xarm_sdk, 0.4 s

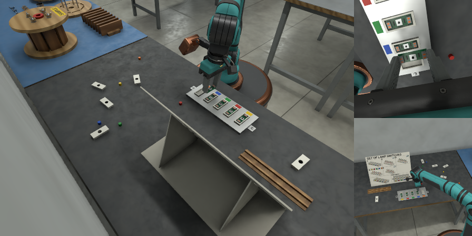R 527 385 84, 4 -6 -100, 99 15 3, 47. Base. Camera 987 883 636, -35 -57 -74, -84 54 -1
arm.set_servo_cartesian([526.9, 384.9, 83.9, 178.0, 3.9, 98.5])
arm.set_gripper_position(364)
base.move(0.0, 0.0, 0.0)

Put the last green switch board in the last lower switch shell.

arm.set_servo_cartesian([523.4, 330.4, 50.7, 177.9, 4.9, 98.4])
arm.set_gripper_position(325)
